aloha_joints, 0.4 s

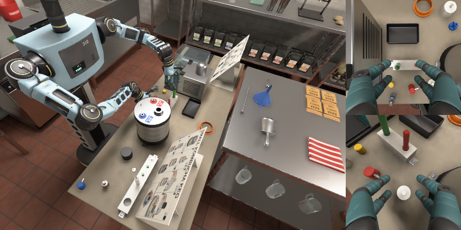R joints 60 2 -103 91 28 -59 153, 392 171 833, 41 40 -82, 70 -71 0, 52, tips 19 -34 131, 19 34 131, -19 34 132, -19 -35 131. L joints 21 59 -24 119 -127 88 -54, 476 301 953, 34 0 -94, -1 -100 0, 50, tips 19 33 131, 19 -32 131, -19 -32 131, -19 32 131. Torso joints 741. Base. Camera 780 -489 1682, -22 59 -78, 90 42 7
[0.373, 1.032, -0.417, 2.085, -2.222, 1.537, -0.934, 0.44, 0.019, 0.033, 0.131, 0.019, -0.032, 0.131, -0.019, -0.032, 0.131, -0.019, 0.032, 0.131, 1.049, 0.027, -1.790, 1.586, 0.483, -1.033, 2.673, 0.47, 0.019, -0.034, 0.131, 0.019, 0.034, 0.131, -0.019, 0.034, 0.132, -0.019, -0.035, 0.131, 0.741, 0.000, 0.000, 0.000]

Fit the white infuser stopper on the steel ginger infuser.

[0.372, 1.032, -0.417, 2.084, -2.222, 1.535, -0.935, 0.44, 0.019, 0.033, 0.131, 0.019, -0.033, 0.131, -0.019, -0.033, 0.131, -0.019, 0.033, 0.131, 1.018, 0.021, -1.794, 1.551, 0.454, -1.011, 2.667, 0.38, 0.019, -0.029, 0.131, 0.019, 0.029, 0.131, -0.019, 0.029, 0.132, -0.019, -0.030, 0.131, 0.742, 0.000, 0.000, 0.000]
